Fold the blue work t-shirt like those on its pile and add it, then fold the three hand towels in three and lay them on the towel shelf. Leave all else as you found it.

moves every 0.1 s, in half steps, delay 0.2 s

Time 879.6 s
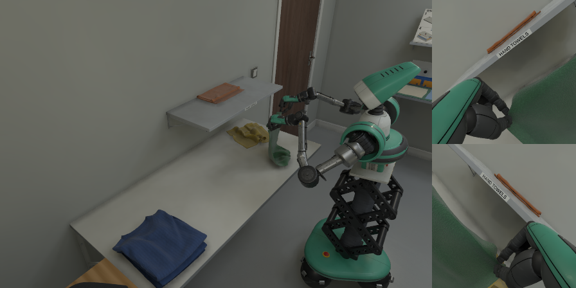C533 R601721700457590511412456519000t515532624i517546624m506545563r490543556l478542551e717725716 L576721642464589527574545449000t515459624i517444626m506455563r490457556l478458551e608737546

R522428502503504510500t503526490 L507428507507508507500
R522426502501504510500 L507428507507508507500
R520430504501506510500 L507428507507508507500
R520430504503506510500 L505430510507510509500
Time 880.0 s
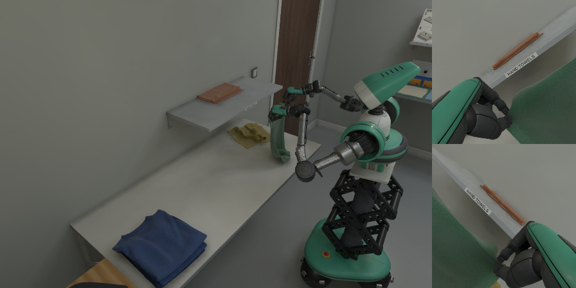C533 R606706701451586514417449521000t515532624i517547624m506545563r490543556l478542551e718720718 L577706644462586533568551447000t515459624i517444626m506455563r490457556l478458551e605732550

R520432502503506508500 L505432510507510509500
R520432502503506508500 L505434508505508508500
R518434500503504508500 L505434508505508506500
R518438502503504508500 L507438507507508507500
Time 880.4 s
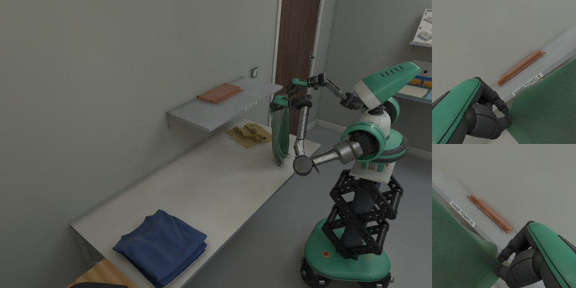C533 R610691702446582518421443524000t515532624i517547624m506545563r490543556l478542551e717715719 L578691647459582540561557445000t515459624i517444626m506455563r490457556l478458551e602727555

R516440503503504508500 L507440507507506507500
R516444501503504508500 L505444506505506506500
R514448501501504508500e498476504 L503448506505506506500
R514454501501504508500 L505454506505506506500
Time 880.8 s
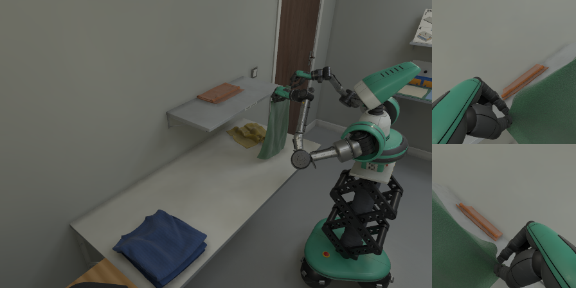C533 R613678702442579521425438525000t515532624i517547624m506545563r490543556l478542551e716711719 L579678649457579545555562444000t515459624i517444626m506455563r490457556l478458551e600721560

R512460503503504506500 L505460506505506506500
R510464501503502506500 L504464504504504504500
R508470501500502504500 L502470504504504504500
R506482499 L502482502
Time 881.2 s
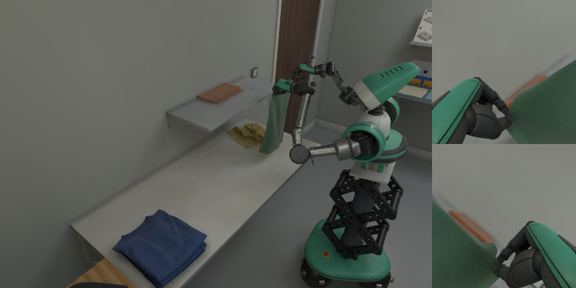C533 R616668702439575524429434526000t515532624i517547624m506545563r490543556l478542551e715706720 L580668650456576549550565443000t515459624i517444626m506455563r490457556l478458551e599716564

hold
hold
L500498498
hold
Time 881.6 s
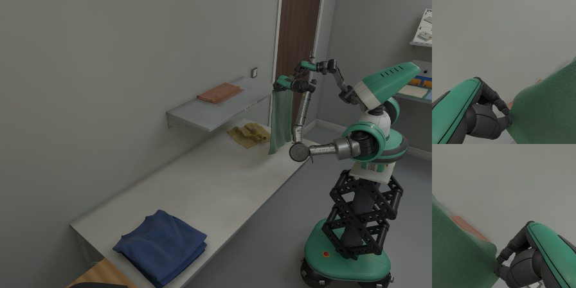C533 R617664703438574524431433527000t515532624i517547624m506545563r490543556l478542551e714705720 L580664651456574551548567444000t515459624i517444626m506455563r490457556l478458551e598715565

hold
hold
hold
hold
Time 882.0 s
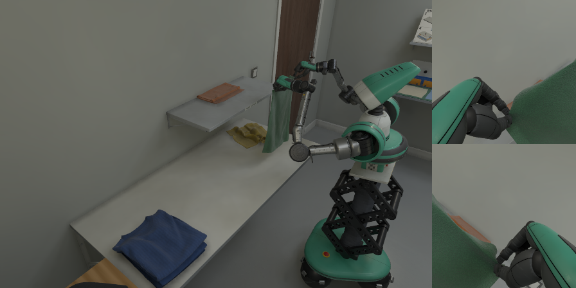C533 R617664702438574524431433527000t515532624i517547624m506545563r490543556l478542551e714705720 L580664650456574551548567444000t515459624i517444626m506455563r490457556l478458551e598715565

hold
hold
hold
hold
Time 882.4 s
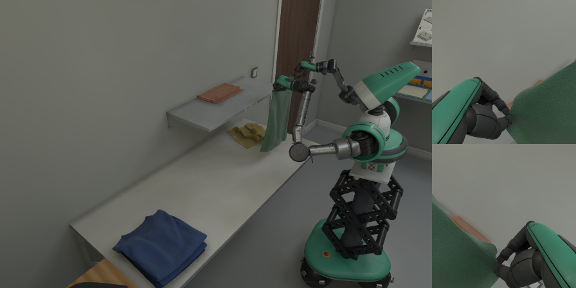C533 R617665702438574524431433527000t515532624i517547624m506545563r490543556l478542551e714705720 L580664650456574551548567444000t515459624i517444626m506455563r490457556l478458551e598715565

hold
hold
hold
hold
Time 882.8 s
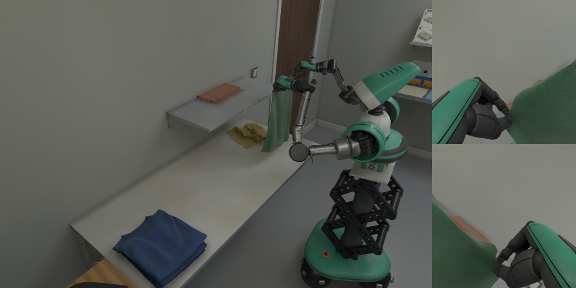C533 R617665702438574524431433527000t515532624i517547624m506545563r490543556l478542551e714705720 L580664650456574551548567444000t515459624i517444626m506455563r490457556l478458551e598715565

hold
hold
hold
hold
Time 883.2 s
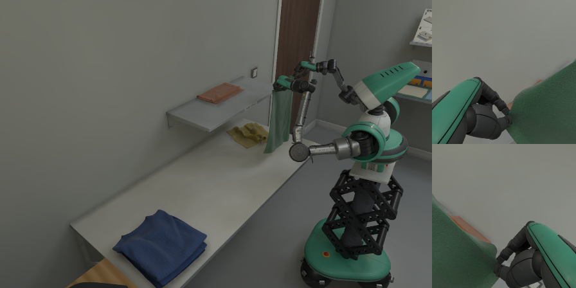C533 R617665702438574524431433527000t515532624i517547624m506545563r490543556l478542551e714705720 L580664650456574551548567444000t515459624i517444626m506455563r490457556l478458551e598715565

hold
hold
hold
hold
